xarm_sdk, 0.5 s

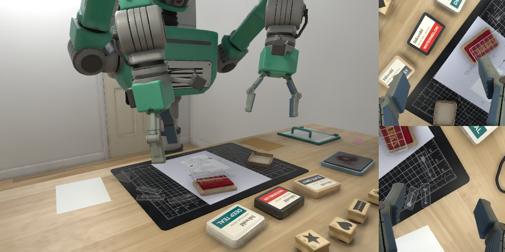R 474 -259 889, 6 17 -98, 70 -71 -8, 83. L 531 -25 949, 10 -22 -97, -65 -75 10, 83. Base. Camera 869 -475 1042, -80 55 -23, 56 83 0
right.set_servo_cartesian([473.8, -259.4, 889.2, -175.5, -9.1, 44.1])
right.set_gripper_position(608)
left.set_servo_cartesian([531.2, -25.4, 948.5, 174.3, -12.7, -39.8])
left.set_gripper_position(608)
base.move(0.0, 0.0, 0.0)

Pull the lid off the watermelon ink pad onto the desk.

right.set_servo_cartesian([549.3, -158.3, 849.6, -177.2, -16.3, 73.3])
left.set_servo_cartesian([567.7, -13.5, 878.4, 175.9, -22.0, -65.7])
base.move(-0.1, 0.1, 0.0)
